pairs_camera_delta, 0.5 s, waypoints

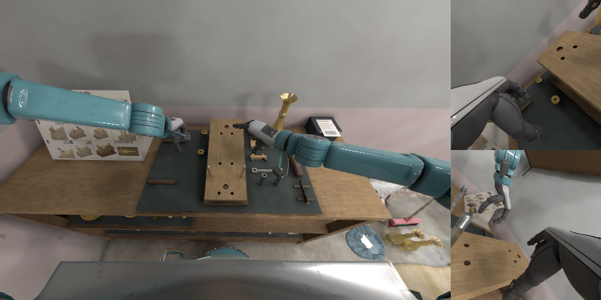R 70 -42 538, -36 16 92, -60 -80 -9, 71, tips 15 -11 123, 16 106 124, 6 45 82. L -167 -30 564, 0 62 79, -1 79 -62, 60, tips 15 -9 124, 24 -84 125, 6 -84 125. Base. Head 0 52. Camera 580, 0 -61 -79

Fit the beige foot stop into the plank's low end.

R: position x=+6 y=-11 z=+8 rotation rx=-2.0 ry=+4.0 rz=+1.9 grip=-17 thumb thumb_x=+0 thumb_y=+15 thumb_z=+2 index index_x=-1 index_y=-11 index_z=+2 middle middle_x=+0 middle_y=-1 middle_z=-8 | L: position x=+0 y=+0 z=+0 grip=-1 thumb thumb_x=+0 thumb_y=+0 thumb_z=+0 index index_x=+0 index_y=+0 index_z=+0 middle middle_x=+0 middle_y=+0 middle_z=+0 | base forward=+0 left=+0 turn_left=+0.0
